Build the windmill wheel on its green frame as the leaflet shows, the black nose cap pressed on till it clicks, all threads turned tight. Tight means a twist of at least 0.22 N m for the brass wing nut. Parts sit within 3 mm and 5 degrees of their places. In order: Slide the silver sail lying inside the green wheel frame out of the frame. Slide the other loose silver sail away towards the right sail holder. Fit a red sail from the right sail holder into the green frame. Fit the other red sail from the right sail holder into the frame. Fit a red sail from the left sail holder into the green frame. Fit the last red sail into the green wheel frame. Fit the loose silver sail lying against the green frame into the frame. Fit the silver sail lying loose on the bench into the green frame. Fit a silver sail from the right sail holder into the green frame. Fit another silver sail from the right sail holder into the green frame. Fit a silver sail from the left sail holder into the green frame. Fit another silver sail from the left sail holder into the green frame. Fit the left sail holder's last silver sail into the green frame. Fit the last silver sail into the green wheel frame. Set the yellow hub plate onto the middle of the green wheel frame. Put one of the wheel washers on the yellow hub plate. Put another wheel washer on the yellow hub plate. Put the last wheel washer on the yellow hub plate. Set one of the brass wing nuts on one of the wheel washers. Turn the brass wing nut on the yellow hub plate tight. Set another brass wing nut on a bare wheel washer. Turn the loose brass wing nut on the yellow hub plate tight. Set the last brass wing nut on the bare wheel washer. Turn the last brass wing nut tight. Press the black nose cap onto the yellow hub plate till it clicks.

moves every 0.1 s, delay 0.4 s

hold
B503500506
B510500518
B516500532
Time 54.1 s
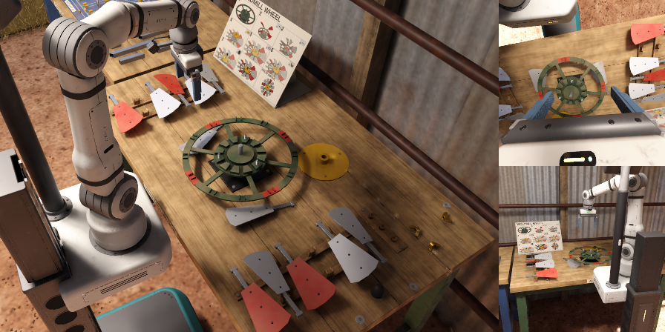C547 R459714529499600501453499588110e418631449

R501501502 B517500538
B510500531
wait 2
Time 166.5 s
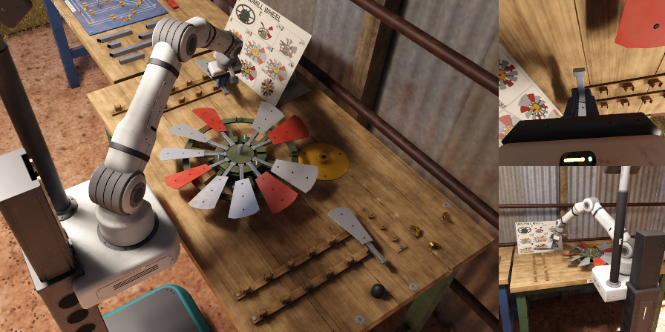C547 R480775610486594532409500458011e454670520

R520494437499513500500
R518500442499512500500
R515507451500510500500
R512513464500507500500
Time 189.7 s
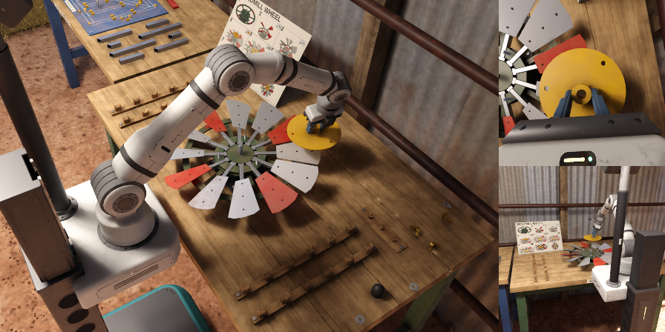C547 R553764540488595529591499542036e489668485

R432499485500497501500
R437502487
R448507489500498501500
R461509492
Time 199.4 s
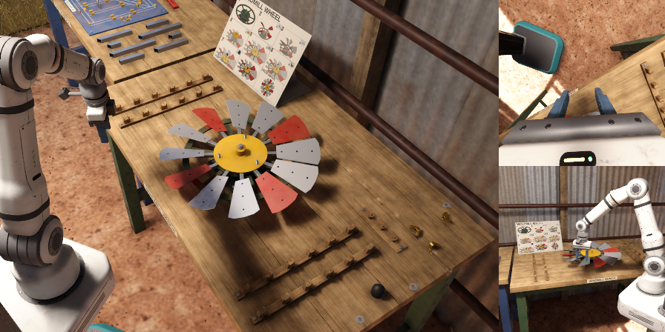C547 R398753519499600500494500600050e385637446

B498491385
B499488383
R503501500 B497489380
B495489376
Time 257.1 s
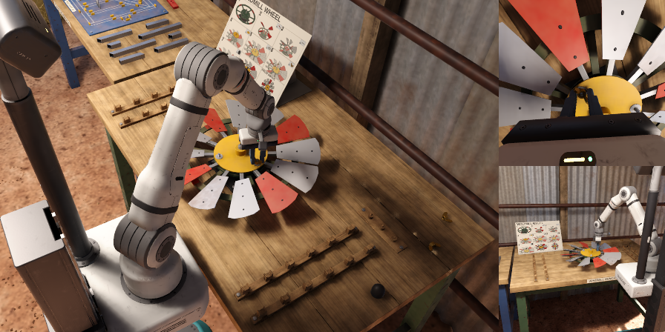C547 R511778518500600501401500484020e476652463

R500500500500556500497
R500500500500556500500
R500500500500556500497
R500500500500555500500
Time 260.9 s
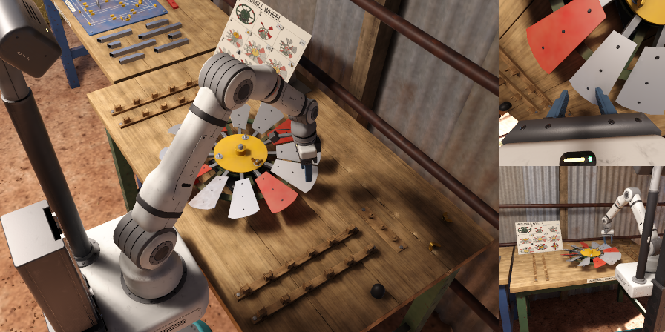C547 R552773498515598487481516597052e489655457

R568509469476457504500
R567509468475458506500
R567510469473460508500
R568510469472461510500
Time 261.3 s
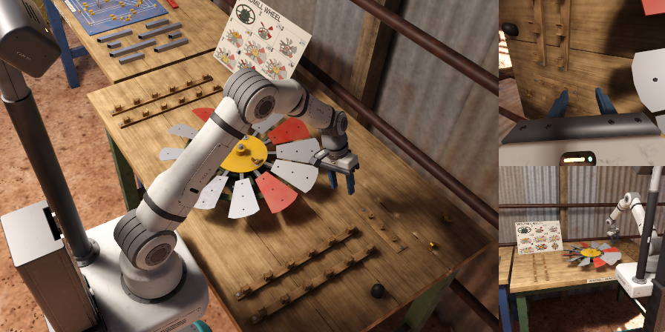C547 R578777485526593475428536560052e502663456

R567511469471463511500
R564513469472466512500
R560515470474471512500
R550517473479477510500
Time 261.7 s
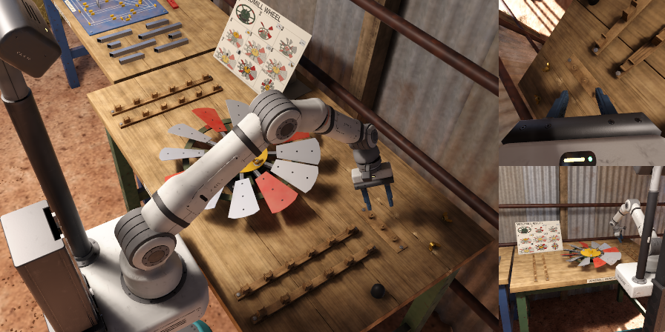C547 R605780472534586461407536498052e515677455

R538517477485484507500
R523514484491491503500
R513510491
R505505496
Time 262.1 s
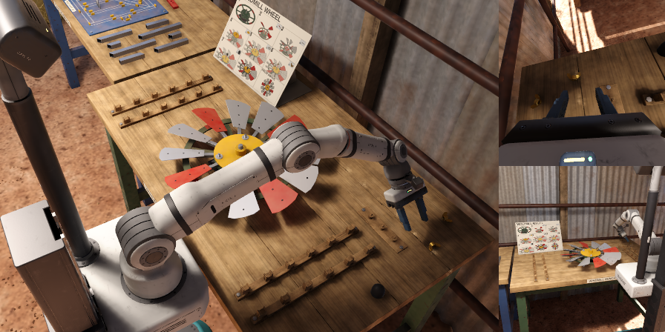C547 R629786459540576448415510449052e528699454

hold
R500500500
hold
hold
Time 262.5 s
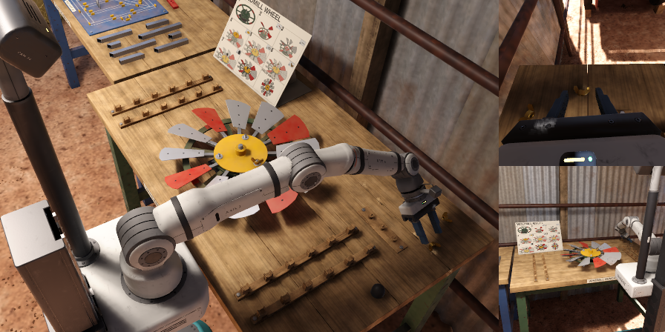C547 R638791453542572445421500439052e533714451

R501502499
R502505497500499500500
R505510493
R507512491
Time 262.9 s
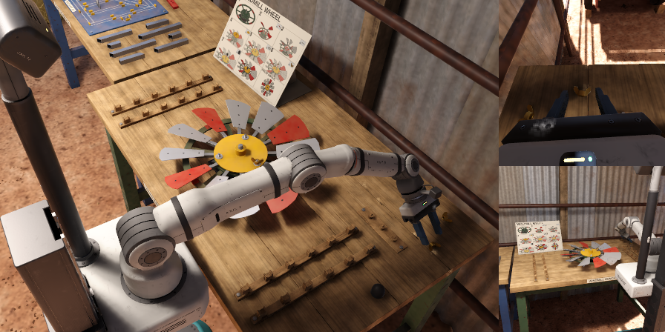C547 R638791453542572445421500439052e533714451

R508512491
R506511493
R504507495
R502504497
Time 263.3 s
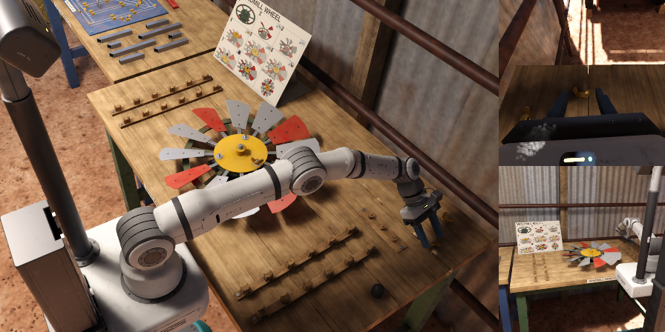C547 R639794451542572445421500439052e534716451

hold
hold
R501501499500500500460
R501501499500500500460
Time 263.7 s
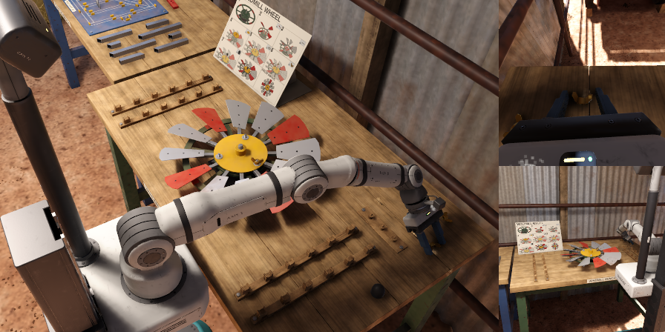C547 R641797448542572445421500439052e535721449

R501501499500500500460
R500501499500500500460
R500501499500500500461
hold
hold
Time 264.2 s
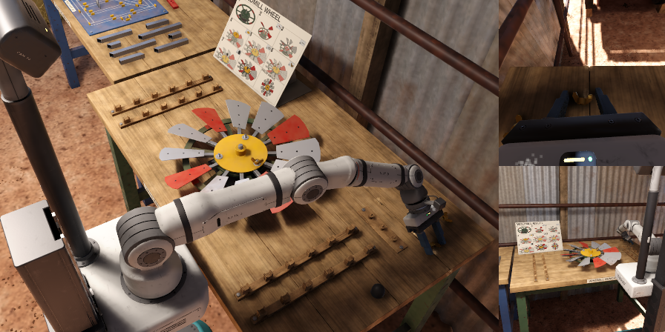C547 R642797448542572445421500439046e535722449

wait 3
R499497500
R498494501
R493487506501501500500
R485484511501503500500
R474483518502506501500
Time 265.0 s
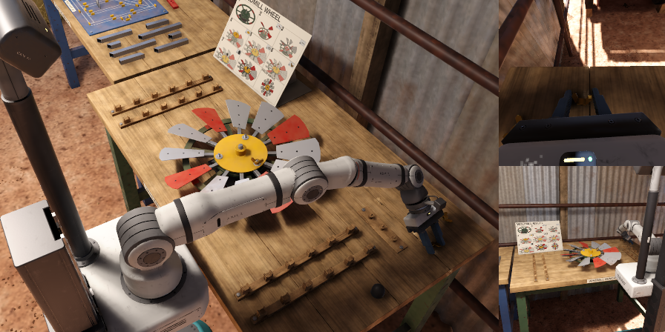C547 R642797448542572445421500439039e536722449

R463486525502508501500
R452490531502511501500
R444495535502513501500
R441499537502515502500
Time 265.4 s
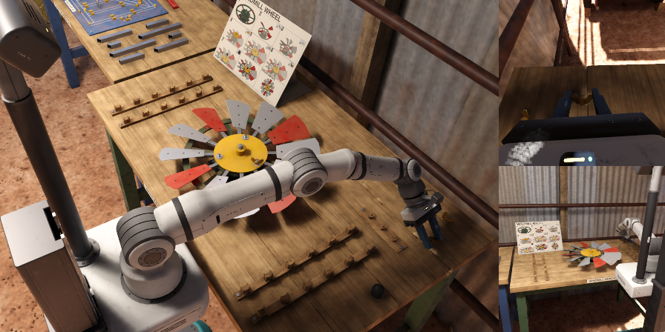C547 R638793451541573445419501441039e534717450

R441500537501515502500
R440502537499515501500
R441504537498514500500
R445507534497513500500
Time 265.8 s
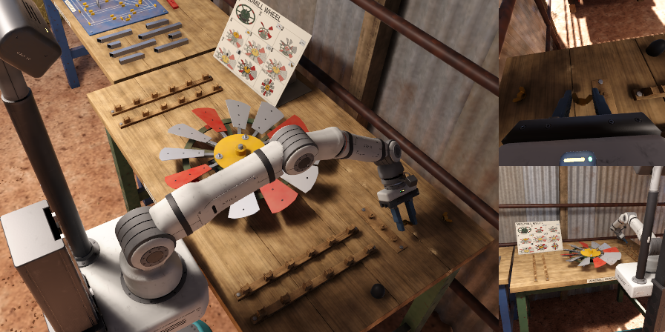C547 R619790464532575442411501454039e528705457

R452510529497512500500
R464512522498509500500
R476513515499506500500
R488511508
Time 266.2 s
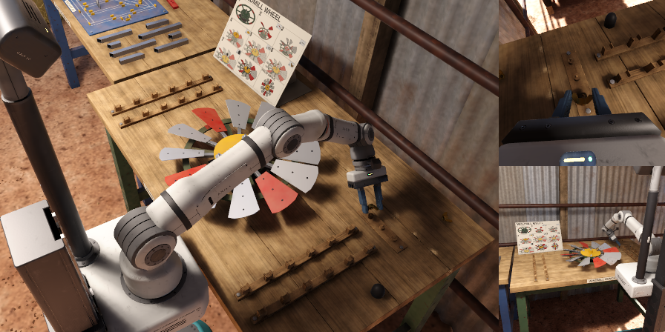C547 R596791479519574436404500472039e520701468

R495510503
R499507500
hold
hold
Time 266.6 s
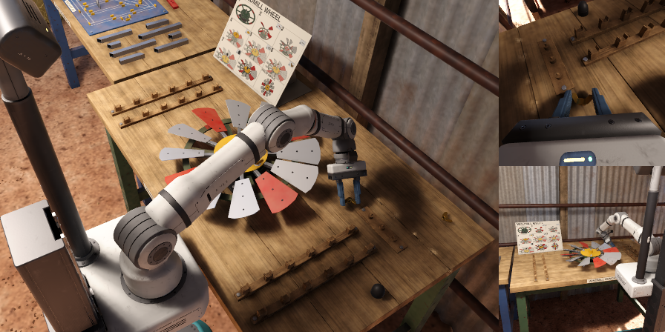C547 R583795488512573432402500482039e515704475

hold
hold
R501500499
hold
hold
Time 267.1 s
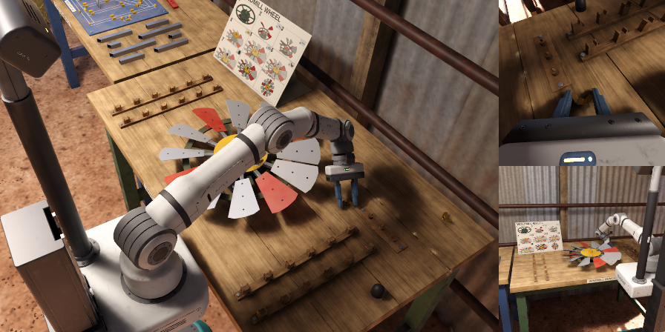C547 R582797488512573432402499483039e515706476

hold
R500501500500500500514
hold
hold
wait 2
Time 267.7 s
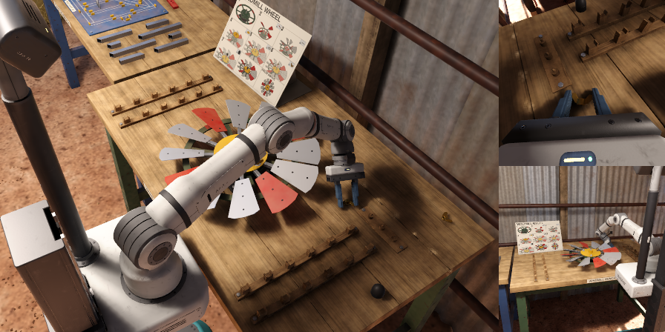C547 R582798488512573432402499483039e515706476

hold
hold
hold
hold
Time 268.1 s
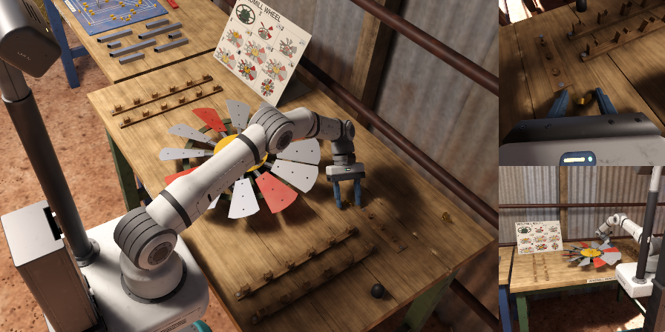C547 R583797488512573432402500483052e515706476

hold
hold
hold
hold
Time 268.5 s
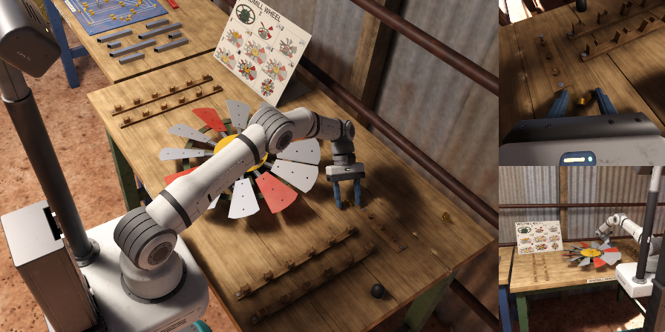C547 R583797488512573432402499483052e515706476

R499501500505502502500
R499501500512505505500
R499501500524508508500
R499500501533510511500
R499499502539512511500
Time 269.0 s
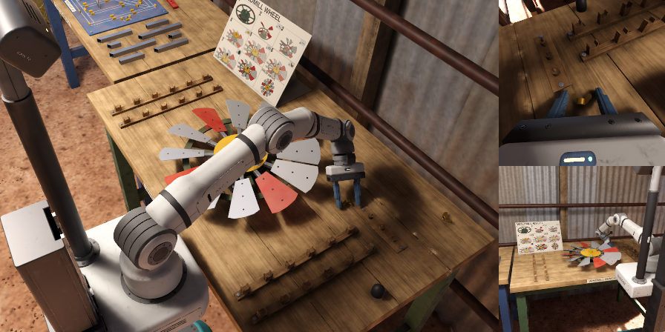C547 R583797488512573432402500483052e515706476

R500498502538512510500
R501497502531510507500
R501497501521506504500
R501499502511503502500
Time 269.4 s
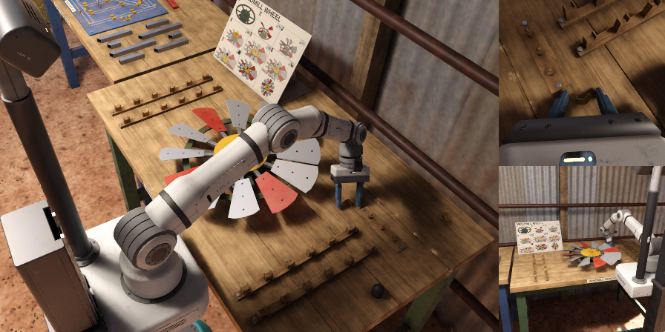C547 R582798488499589455401494491053e518697468

hold
hold
hold
hold
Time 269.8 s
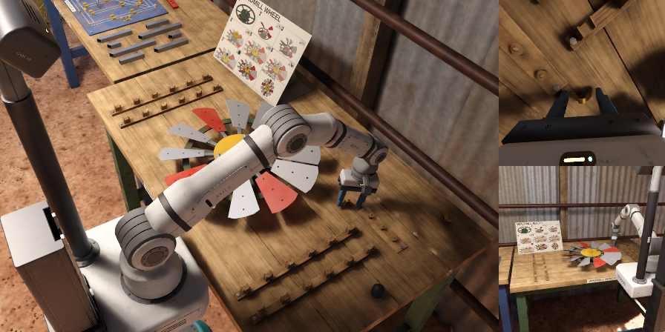C547 R583797489487599497401487500053e522687455

hold
hold
R499500500
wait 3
R499501500
R499502500
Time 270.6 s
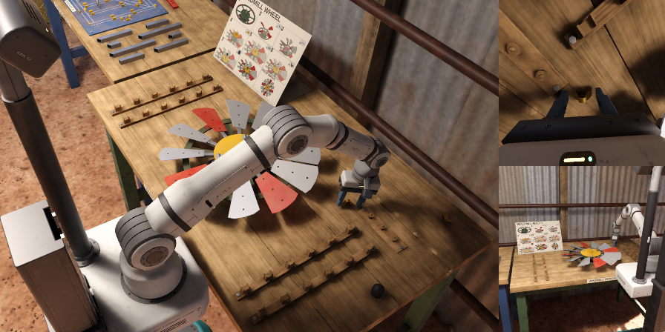C547 R583797489486599501401486500053e522686454

R499503499
R500503499
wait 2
R500501500500500501460
R500501500500500501460
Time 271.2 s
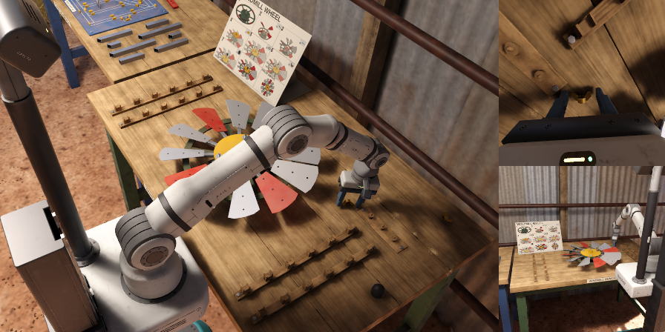C547 R582798489486599501401486500053e522687454

R500501500500500500460
hold
R499501500500500500460
R500500500500500501490
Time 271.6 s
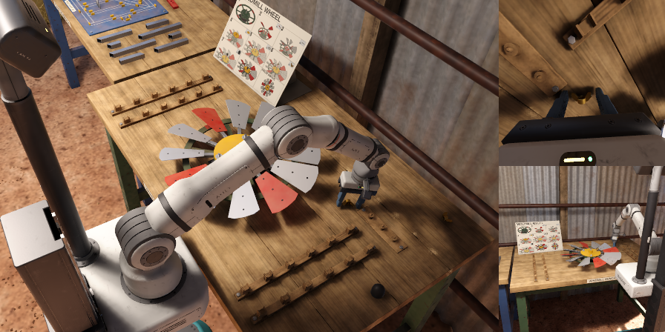C547 R582798489486599501401486500052e522687454

R500500500500500501490
R500500500500500500490
hold
hold
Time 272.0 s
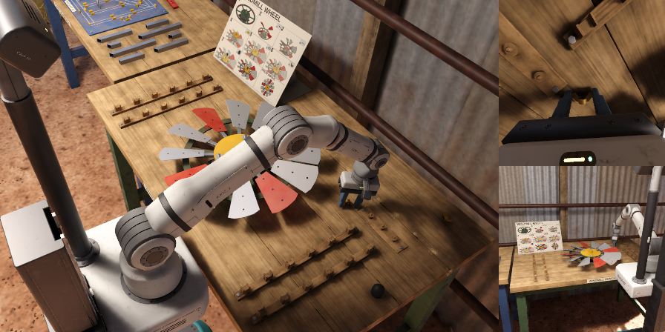C547 R583798489486599501401486500039e522687454

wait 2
R500497500
R500493500499500500500
R499488500496501499500
R498485500491501498500
R495485501481501496500
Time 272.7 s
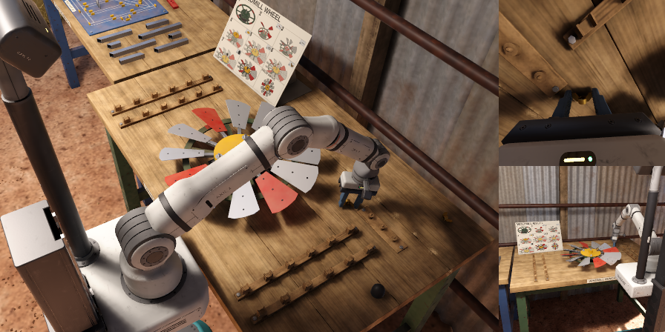C547 R583798489486599501401486500039e522687454

R492488501472502494500
R488494502463503493500
R487498503458503492500
R488501503460503492500
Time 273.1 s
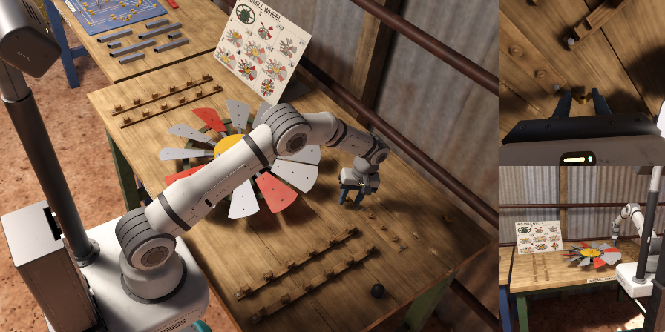C547 R582794489487599496401487502039e521685455

R489504503466503494500
R492507501477502496500
R495510500486501498500
R498509499
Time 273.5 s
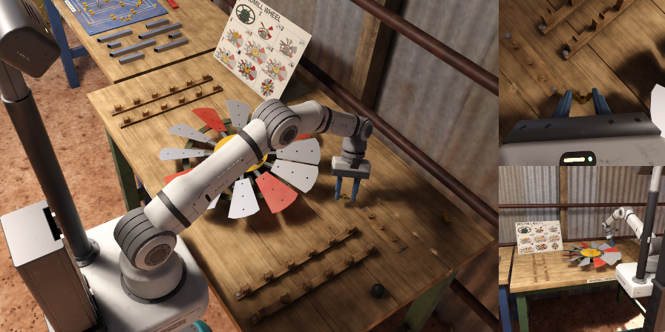C547 R578791490493588452400497509039e517695469

R499508499498500500500
R500505500
R500503500
hold
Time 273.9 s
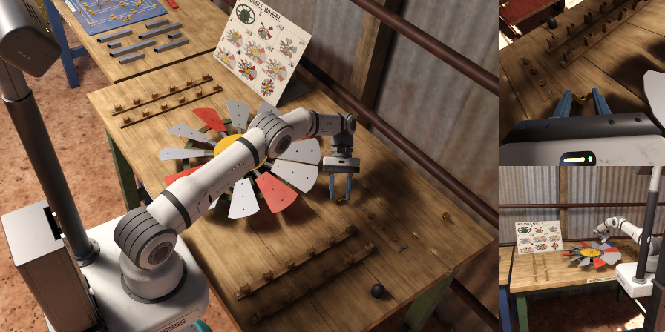C547 R575794491496566425401506511039e515714479

hold
R500503502501500500507
R501503503
R501504506
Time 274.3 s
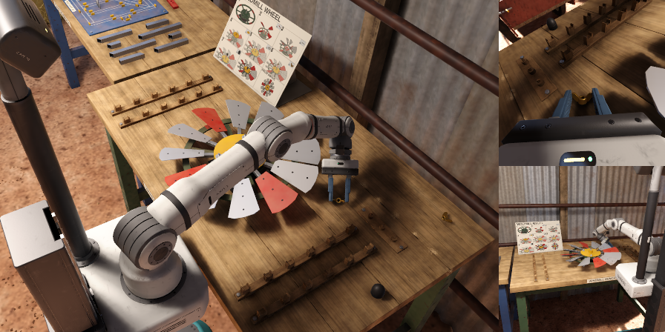C547 R575795491496564424401507511039e515717479

R501505506503500500500
R501506506510500498500
R501505503517500497500
R500504500520500497500
R499502500517500497500
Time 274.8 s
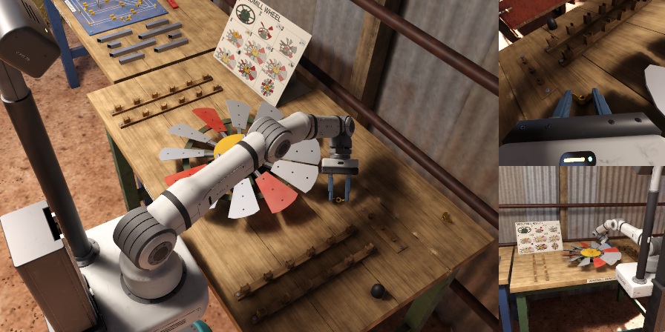C547 R575795492496564424401507511039e515718480

R499501500510500498500
hold
hold
hold
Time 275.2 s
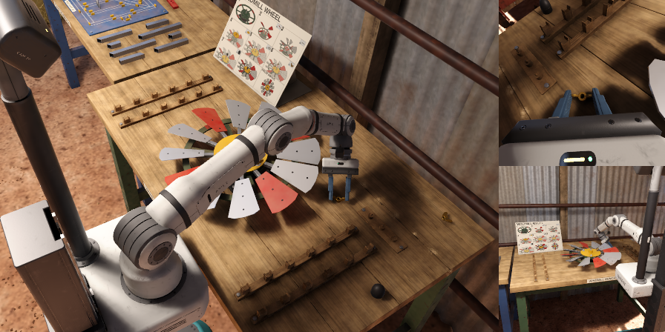C547 R575797493499577437401508512039e515707477

R501496501500500500490
R501491502
R500481503
R499471504
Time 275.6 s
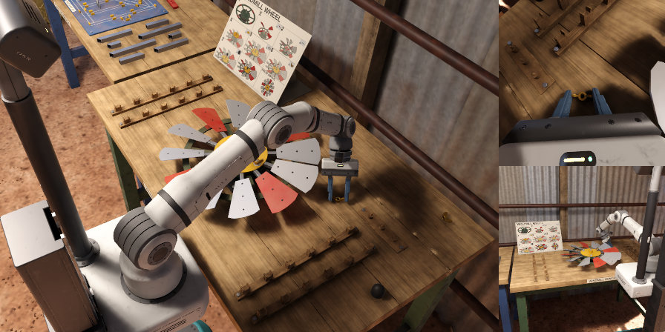C547 R575797493500583444401509513039e514700475

R497462505500499500500
R492458507500498500500
R482458512500495500500
R470461520500492500500
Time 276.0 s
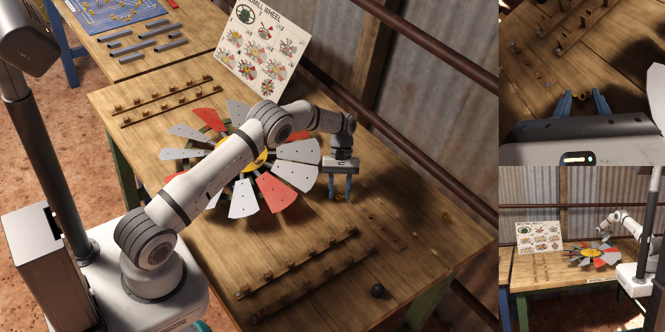C547 R575794494500583444401509513039e514699474

R457469528499488500500
R448476534499486500500
R442482538499484501500
R440486540500484501500
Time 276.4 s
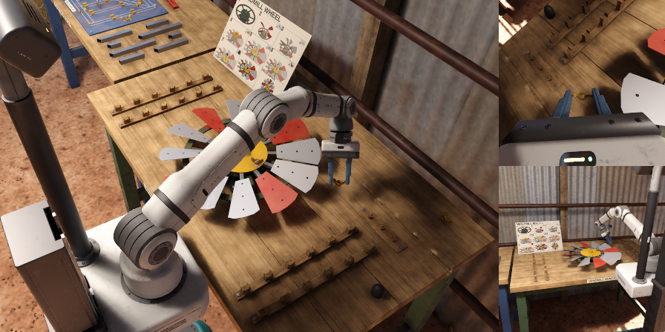C547 R572778497502583444401509510038e509689474

R440491540500484500500
R440494540500484500500
R440496540500483500500
R440499540500483501500
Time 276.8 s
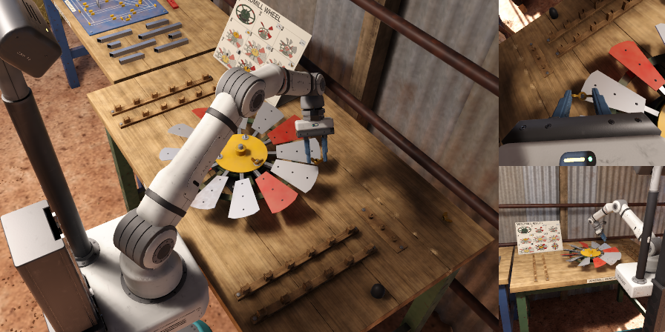C547 R553768510513582444401509491038e494677478

R441504539500484500500
R444510537500485500500
R453515531500487500500
R465518524500490501500
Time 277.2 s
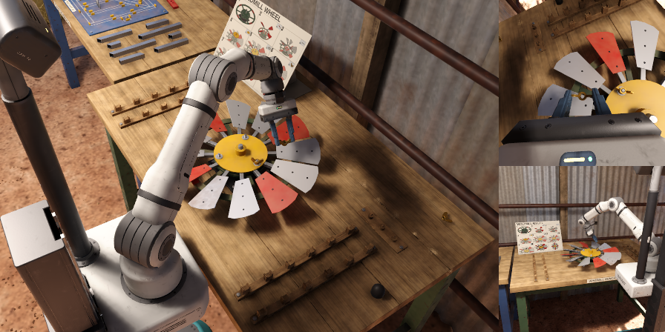C547 R529765527525582449406509469038e478672484

R480518514501494501500
R490514507501497500500
R497507502
R499503500
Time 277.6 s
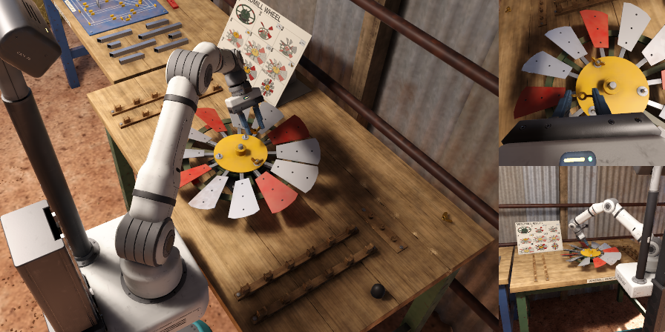C547 R507768542536582455414510449038e464674491

hold
hold
R500499500
hold
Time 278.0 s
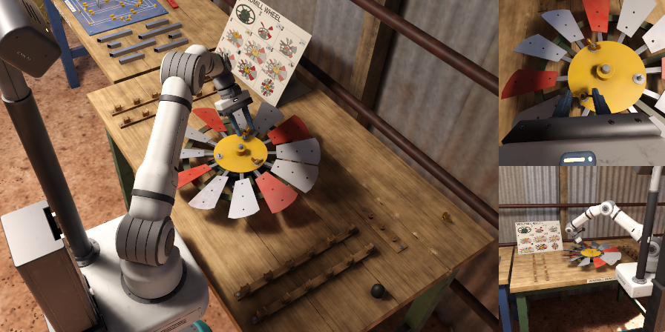C547 R502774546538582457417510445038e461677494

hold
R501499500
hold
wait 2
R499501500
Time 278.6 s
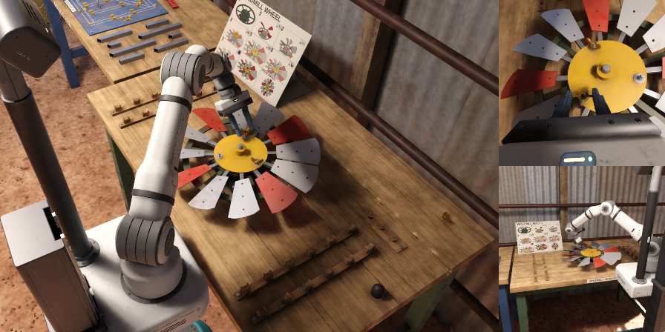C547 R502774546538582457417510445038e461677494

R499502500501500501500
R499504500
R500504500
R500505500
R500505500
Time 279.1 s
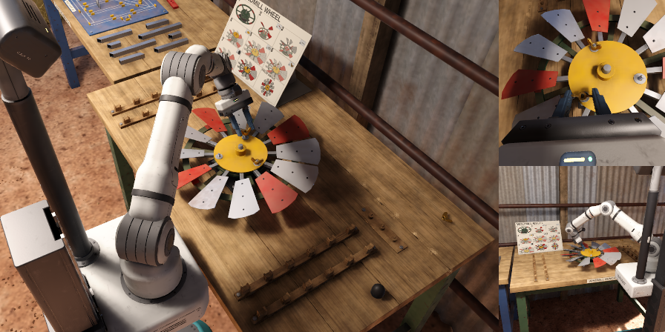C547 R502774546538582457417510445038e461677494

hold
hold
hold
hold
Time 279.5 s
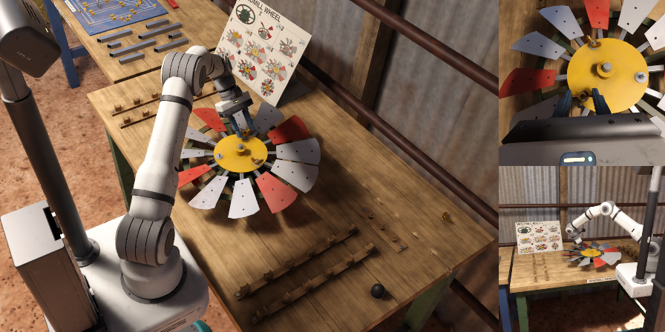C547 R502775546537583458417510445038e461677494

hold
R500501500
hold
hold
R500501500500500500510
R500501500500500500509
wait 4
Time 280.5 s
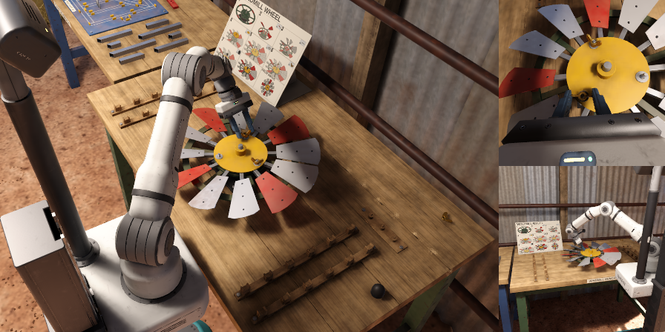C547 R502776546537583458417510445038e461678494

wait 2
R499500500506500505500
R499501500513501511500
R499501500523503521500
R498502501528504526500
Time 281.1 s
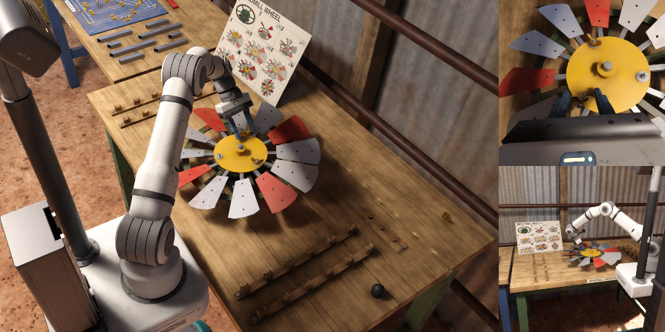C547 R502776546537583458417509445047e461678494

R499500503527504524500
R499500504520502517500
R496500509511501509500
R495500515
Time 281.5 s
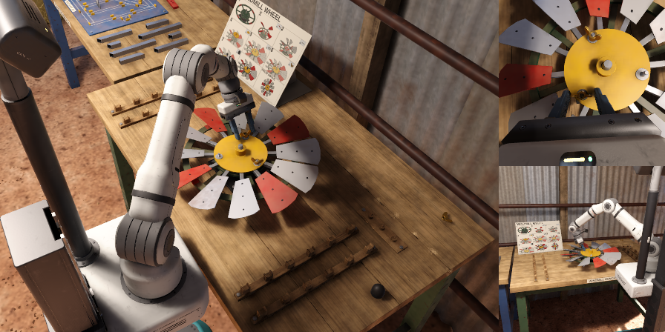C547 R501777546524593472415506447047e465671488

R503500522501500501500
R515500523
R523500515
R524500504
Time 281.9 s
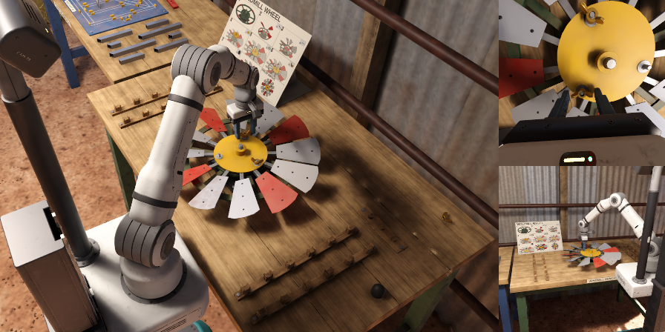C547 R501777548500600500413500451047e471663479

R521500491
R518499482
R510499476
R502499474
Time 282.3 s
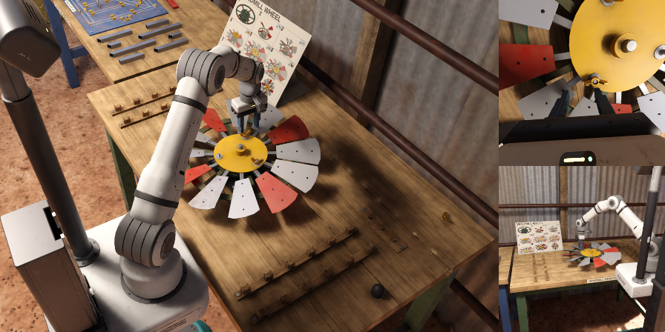C547 R505777556499600501413500451047e474669483

R490500480
R482500489
R478500501
R478500509
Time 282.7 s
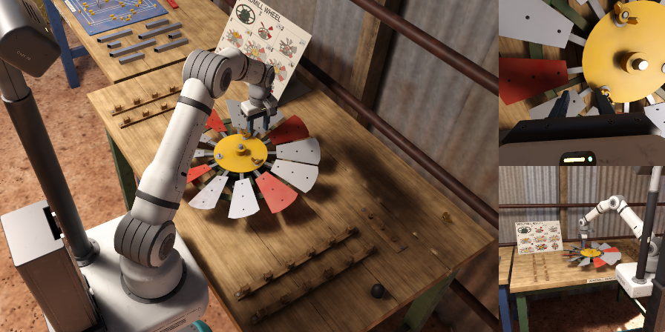C547 R512777551499600501412500452047e477667480

R484500510
hold
hold
hold
